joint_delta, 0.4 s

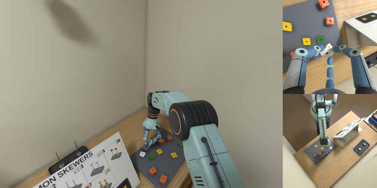R joints 1 47 65 10 78 -82, 574 37 146, -24 18 -95, 22 97 12, 30, tips 0 -26 146, 17 10 144, -21 13 146. Torso joints 317. Base. Camera 58 191 738, 86 -19 -47, -21 -98 0

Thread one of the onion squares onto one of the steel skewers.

R456504423524486688485t500505499i500500500m504494498
